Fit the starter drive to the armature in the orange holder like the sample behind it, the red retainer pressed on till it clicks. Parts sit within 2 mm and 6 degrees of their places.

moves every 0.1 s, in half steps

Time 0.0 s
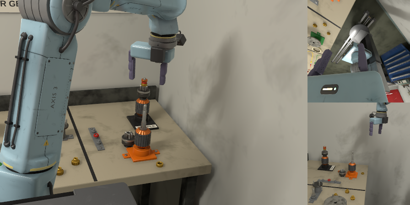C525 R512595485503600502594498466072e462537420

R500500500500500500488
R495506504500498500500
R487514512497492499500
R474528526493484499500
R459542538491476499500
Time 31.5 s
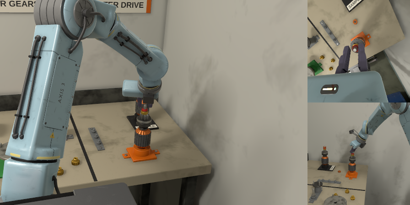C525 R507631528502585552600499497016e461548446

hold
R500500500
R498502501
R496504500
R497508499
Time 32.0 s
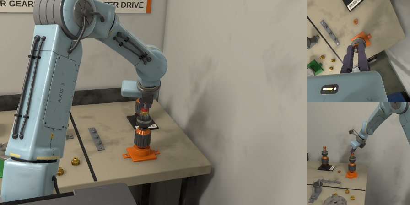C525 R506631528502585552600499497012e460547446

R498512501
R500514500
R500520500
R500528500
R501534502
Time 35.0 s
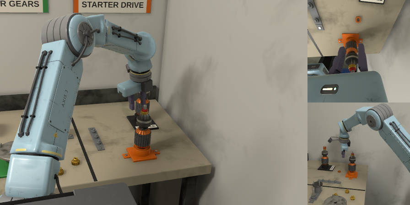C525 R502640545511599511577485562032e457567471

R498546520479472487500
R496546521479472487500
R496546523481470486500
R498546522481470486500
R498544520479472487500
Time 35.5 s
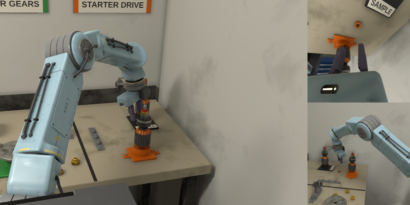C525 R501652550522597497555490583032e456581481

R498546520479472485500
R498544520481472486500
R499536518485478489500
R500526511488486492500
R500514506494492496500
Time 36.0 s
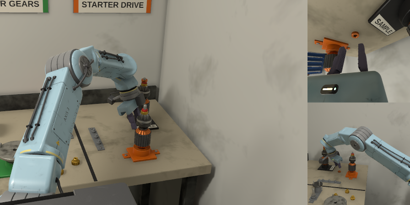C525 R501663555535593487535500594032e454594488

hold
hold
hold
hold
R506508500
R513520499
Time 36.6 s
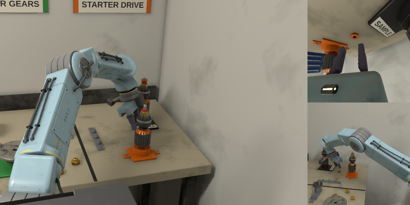C525 R501664556535593488534500594032e454595489

R516534498
R517542495
R516538496
R511528495
R506514498
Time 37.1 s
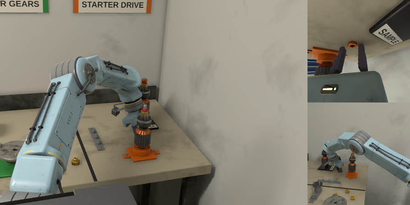C525 R505673555535593487534500594032e456599490

hold
hold
hold
R500500500500500500468
hold
hold
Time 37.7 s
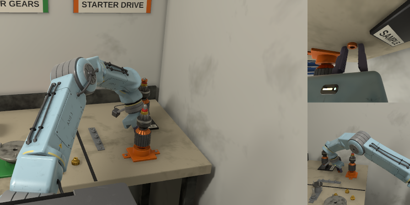C525 R506673554535593487534500594022e456599490

hold
hold
hold
R498492501
R496480502
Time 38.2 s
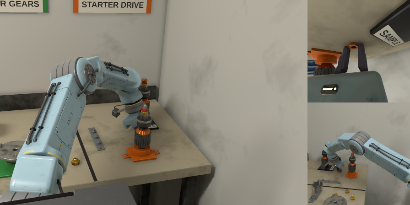C525 R505673555535593487534500594022e456599490

R495458498
R495430493
R498408484
R500398478
R503394475e502436467
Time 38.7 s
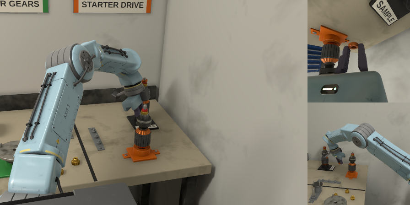C525 R504653552535593488534500594022e455588485

R503392475e503440464
R503398466e499440460
R502404452
R504424436
R506454424
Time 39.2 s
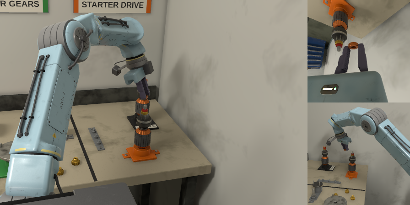C525 R505627540535593488534500594022e453569473

R504482429
R503498449
R502504473
hold
hold
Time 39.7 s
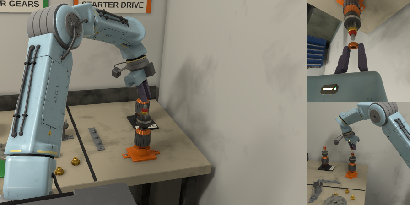C525 R506625528535593488534500594022e451560464

hold
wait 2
R502504499
R502508499
R502512499
R500512500
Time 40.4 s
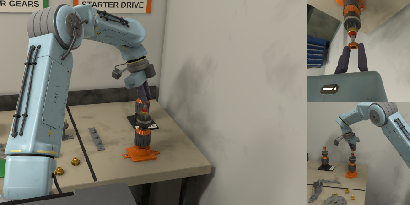C525 R507627528535593487534500594022e451561464

R500514500
R500516500
R500518500
R500518500
R500512500
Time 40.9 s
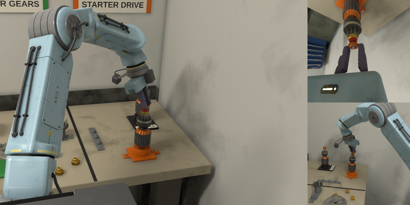C525 R507631528535593487534500594022e451562466

hold
hold
R500500500500500500513
hold
hold
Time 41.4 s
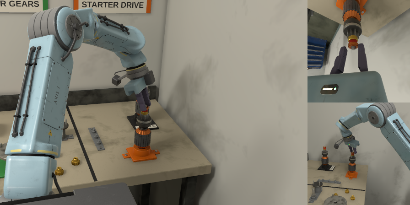C525 R507632528535593487534500594035e451562466

hold
R501498502
R497492503
R492482507
R479464511
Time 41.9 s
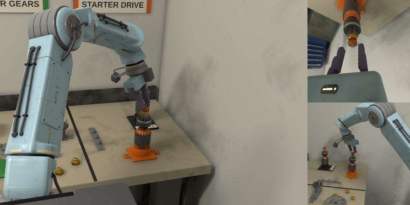C525 R505629529535593487534500594035e451562466

R467452515
R461444516
R463444515
R473458509
R484476504
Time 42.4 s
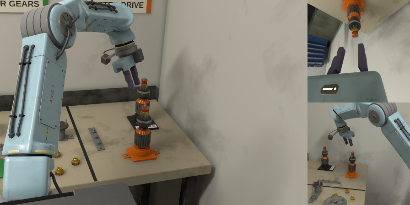C525 R497616532535593487534500594035e448561464

R493488503
hold
hold
hold
hold
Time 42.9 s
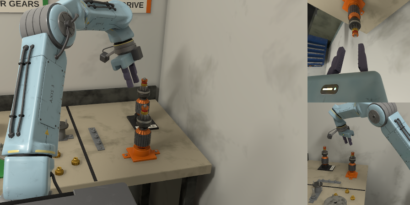C525 R496615533535593487534500594035e447560464

hold
hold
hold
hold
hold
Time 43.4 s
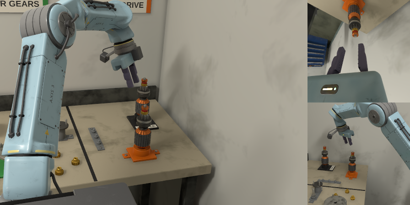C525 R496615533535593487534500594035e447560464

done
